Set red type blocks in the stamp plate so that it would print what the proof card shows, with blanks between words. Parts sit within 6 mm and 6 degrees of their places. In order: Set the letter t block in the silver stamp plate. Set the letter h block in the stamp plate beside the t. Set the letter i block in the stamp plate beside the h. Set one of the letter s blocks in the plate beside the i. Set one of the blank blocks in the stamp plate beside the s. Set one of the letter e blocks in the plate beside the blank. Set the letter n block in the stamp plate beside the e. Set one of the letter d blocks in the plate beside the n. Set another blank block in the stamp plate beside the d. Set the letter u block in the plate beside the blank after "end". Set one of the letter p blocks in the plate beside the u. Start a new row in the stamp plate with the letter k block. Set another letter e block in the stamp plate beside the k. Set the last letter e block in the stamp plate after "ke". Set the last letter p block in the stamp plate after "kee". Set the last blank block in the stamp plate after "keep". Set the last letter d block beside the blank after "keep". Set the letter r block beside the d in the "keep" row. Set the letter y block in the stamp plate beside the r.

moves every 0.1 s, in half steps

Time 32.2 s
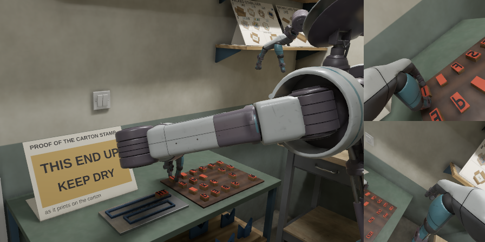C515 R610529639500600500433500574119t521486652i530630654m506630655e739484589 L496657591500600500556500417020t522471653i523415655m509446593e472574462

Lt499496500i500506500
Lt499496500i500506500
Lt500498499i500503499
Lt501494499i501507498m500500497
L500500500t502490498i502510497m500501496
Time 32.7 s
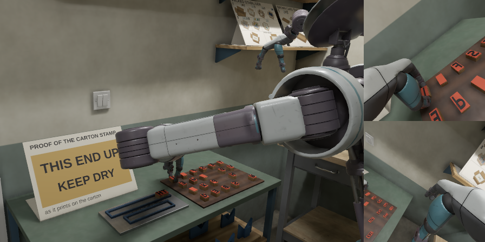C515 R610529639500600500433500574119t521486652i530630654m506630655e739484589 L496657591500600500556500417017t521469653i523419655m509446592e472575462

L500488498t501489498
L498470492500498500500t501488497i501511497m500500496
L491448477500496500500m500500496e487470476
L483434456500494500500t501489498m500500496e483460454
L469434423500494500500m500500496e480454418
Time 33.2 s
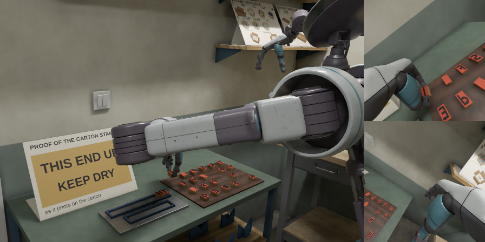C515 R610529639500600500433500574119t521486652i530630654m506630655e739484589 L494647585499600500559501419015t521468653i523419655m509446585e470570458

L457446392500494498500e482458387
L448468371500494498500m500500496e490464365
L447490366500494498500e501474361
L449512375498492500500m500499497e508476372
L456530390498492498500
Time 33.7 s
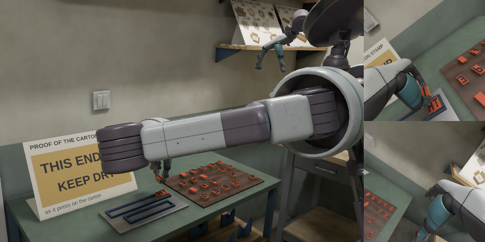C515 R610529638500600500433500574119t521486652i530630654m506630655e739484589 L481643554500600500563501422016t521468653i523419655m509446580e468562426

L468540421498494498500
L480542449498494500500m500499498
L490534478498494500500
L495518493500492500500
L498506500
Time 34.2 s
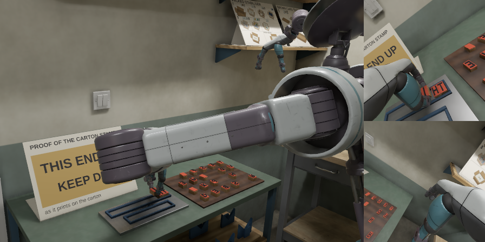C515 R610529639500600500433500574119t521486652i530630654m506630655e739484589 L477650545500600500567500426016t521468653i523419655m509444578e470563416

hold
hold
L502502500500498500500
L504508499
L504518499500498500500
L502526500
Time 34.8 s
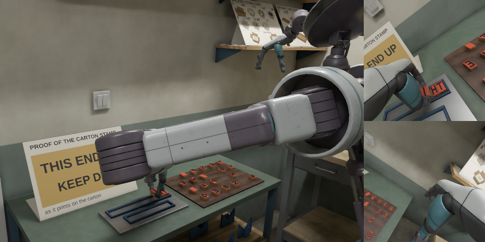C515 R610529639500600500433500574119t521486652i530630654m506630655e739484589 L478652545500600500568500427016t521468653i523419655m509444578e470564416

L500524500
L500516500
L502510502
L505508503
L505506503
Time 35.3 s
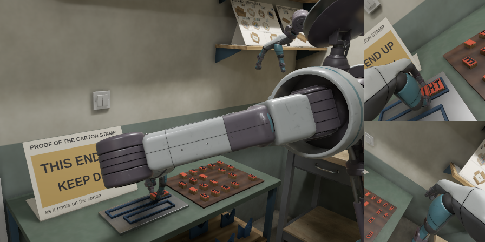C515 R610529639500600500433500574119t521486652i530630654m506630655e739484589 L478656545500600500569500427016t521468653i523419655m509444578e471566417

hold
hold
Lt502492498i501508498
Lt500497500i500503500
Lt500501500i500499500
hold
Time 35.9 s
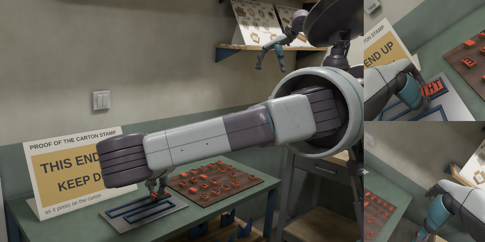C515 R610529639500600500433500574119t521486652i530630654m506630655e739484589 L479656545500600500569500427018t521469653i523417655m509444578e471566418

Lt500501500
L500498500t500501500i500500499
L502486502t501503500i500498500
L505470507t501506500i499493500m500501504e495484507
L517452525t501507500i499491500m500501507
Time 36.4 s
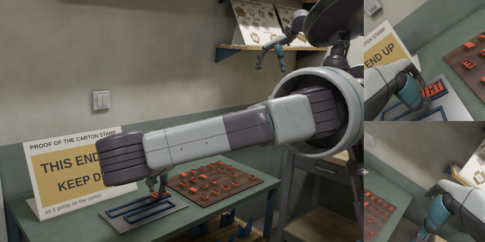C515 R610529639500600500433500574119t521486652i530630654m506630655e739484589 L479653546500600500569500427025t521474653i522413655m509445580e470565418

L532442547t500504500m500500507
L554446577m500500508
L568456599m500500507e488510614
L579470613m500501506e492516636
L578480617e501518642
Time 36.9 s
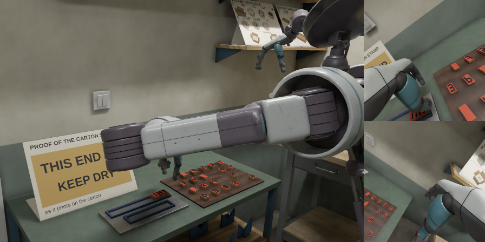C515 R610529639501600500433500574119t521486652i530630654m506630655e739484589 L494642568500600500569500427030t521477653i522408654m509446591e468566439

L580490619e512524644
L580494617m499500501e522524644
L582504617e530526641
L582510617e539526637
L582516617e546526634
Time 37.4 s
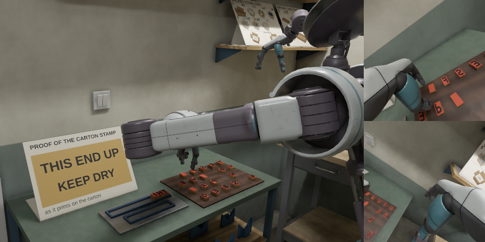C515 R610529639501600500433500574119t521486652i530630654m506630655e739484589 L514642597501600500569499427030t521477653i522407654m508446593e473572474

L579520615e553526628
L574530606e557528617
L565534595e558528601
L551538572e551526574
L534536548
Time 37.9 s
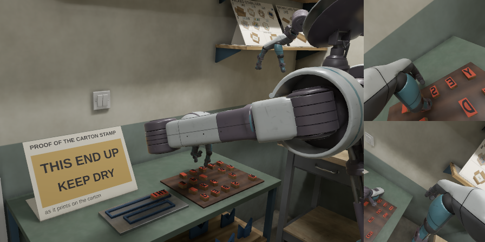C515 R610529639500600500433500574119t521486652i530630654m506630655e739484589 L531650620500600499569499427029t521477653i522407654m508446593e487578502

L515528524
L505518507
L498508500
hold
hold
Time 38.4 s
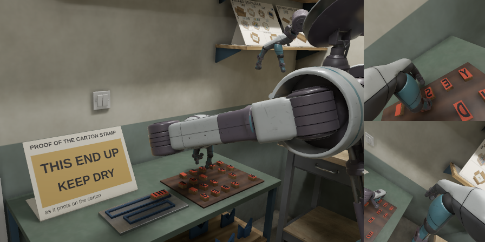C515 R610529639500600500433500574119t521486652i530630654m506630655e739484589 L532653622500600500569500427029t521477653i522407654m508446593e490581504

hold
L505512503500498500500t500498500i500501500
L507522505500496500500t500494500i500504500
L509526504
L504518501t500495500i500504500
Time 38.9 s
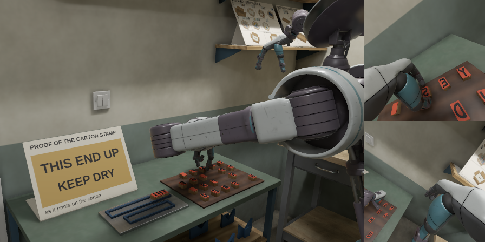C515 R610529639500600500433500574119t521486652i530630654m506630655e739484589 L533657623500600500570500428023t521472653i522410654m508446593e492583505

L502510500t500496500i500504500
Lt500496500i500504500
L498500500t500496500i500504500
Lt500495499i501504500
Lt500495499i501504500
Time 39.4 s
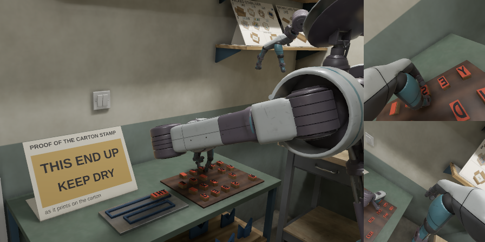C515 R610529639500600500433500574119t521486652i530630654m506630655e739484589 L533657623500600500570500428016t522467653i523415655m508446593e492584505

Lt500499500i500501500
L500498500t500496499i500504499m500500499
L500486498t501492498i501508498m501500496
L495472493t501490498i501510498e489480496
L483454475m500500496e473470479
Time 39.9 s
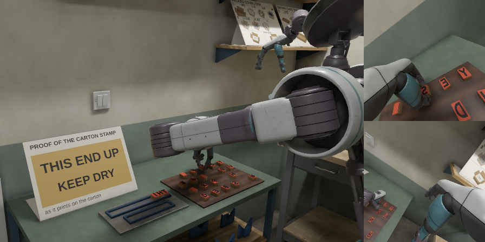C515 R610529639500600500433500574119t521486652i530630654m506630655e739484589 L532654622500600500570500428014t522466653i523416654m509446589e491582505

L467444456t501490498i501510498m500500496e459466457
L447444429m500500496e445468427
L433452409m500500496e439466406
L425466396498502498500e440470389
L424474395m500500496e446472382
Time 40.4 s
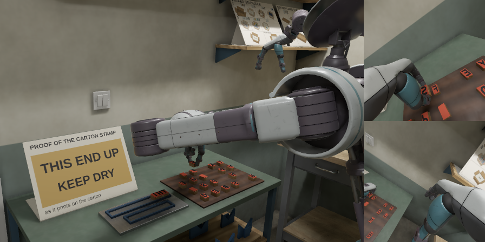C515 R610529639500600500433500574119t521486652i530630654m506630655e739484589 L518642602500600500569500428014t522465653i523416655m509446584e478574486

L422482393e454474377
L422488393e459474373
L422496391m500499498e467478370
L422500393500502500500e475478370
L422502393e485478369
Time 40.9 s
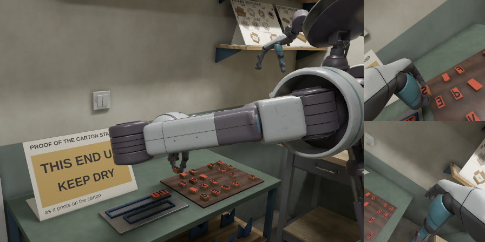C515 R610529639500600500433500574119t521486652i530630654m506630655e739485589 L499640576500600501568501427015t522465653i523416655m509445580e469568455

L422508393e491474371
L422512393e499474372
L422518395e506478376
L428524400e512480384
L433532407e515480399
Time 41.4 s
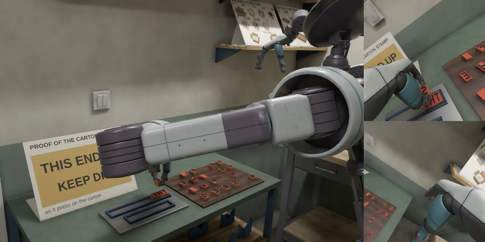C515 R610529639500600500433500574119t521486652i530630654m506630655e739484589 L480644550500600500568500427015t522465653i523416655m509445580e469563423

L447534427
L464534450498502500500
L481526475
L492516491
L498506500
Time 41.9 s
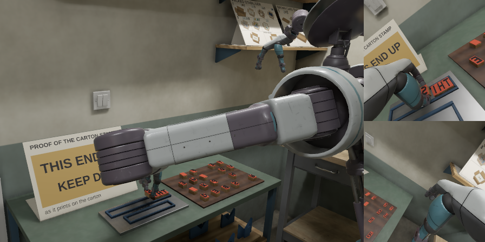C515 R610529639500600500433500574119t521486652i530630654m506630655e739484589 L473651541500600500568500426015t522465653i523416655m509445580e471561411

hold
hold
hold
L504502499
L506506499500502500500
L506516499
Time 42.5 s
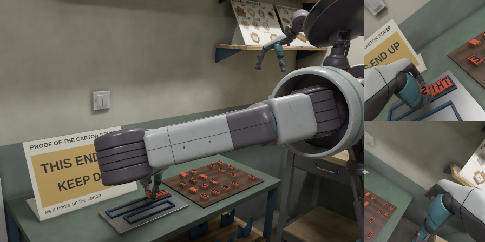C515 R610529639500600500433500574119t521486652i530630654m506630655e739484589 L474652540500600500567500426015t522465653i523416655m509445580e471562412

L502524500
L500524500
L500518500
L500510502
L505508503
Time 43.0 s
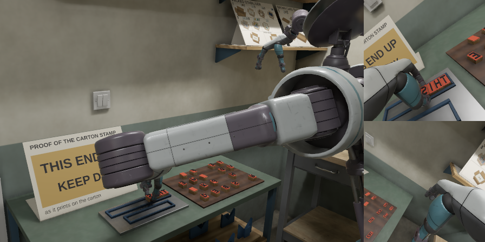C515 R610529639500600500433500574119t521486652i530630654m506630655e739484589 L474656541500600500567500426014t522465653i523416655m509445580e471564413

L505504503
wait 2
Lt501495499i501505499
L502504500t501500500i500501500
Lt500501500i500499500
Lt500501500
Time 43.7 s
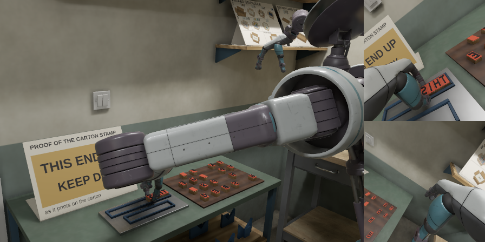C515 R610529639500600500433500574119t521486652i530630654m506630655e739484589 L474656541500600500567500426017t521467653i522414655m509445580e471564413

Lt500501500i500499500
L500498502t500501500i500499500
L503486504t500506500i499495500m500500501
L507470507t500509500i499491500m500501506
L520452520500498500500i499494500m500500507
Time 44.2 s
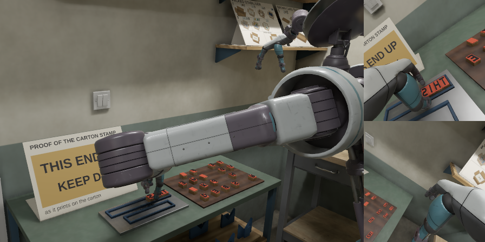C515 R610529639500600500433500574119t521486652i530630654m506630655e739484589 L475653542500600500567500426026t521473653i522408655m509446583e471564413

L538442539i500498500m500500508e488488535
L566444565500496500500m500500507e484498572
L586454585m500500506e483510603
L601470601500496500500i500501500e486526627
L602480604e495532640
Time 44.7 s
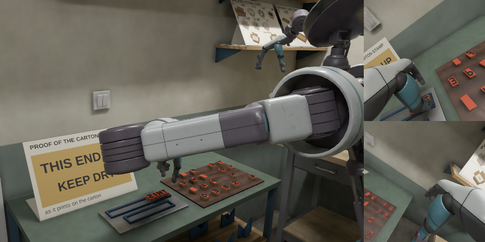C515 R610529639500600500433500574119t521486652i530630654m506630655e739484589 L494641561500600501570500428029t521476653i522407655m509445592e468565432

L603496602498496500500e504536646
L603502602e517536648
L603512602500496500500e526538646
L601522601e536542642
L594532594500496500500e541542628
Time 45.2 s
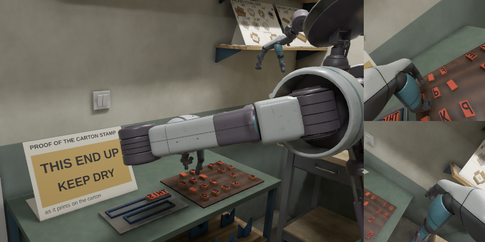C515 R610529639501600500433500574119t521486652i530630654m506630655e739484589 L520644586500600500571499430029t521476653i522408655m509445592e473574468

L584534584e544540612
L563536561e540534582
L542540539502498500500e531530553
L520530519502496500500e519520525
L507516507502496500500
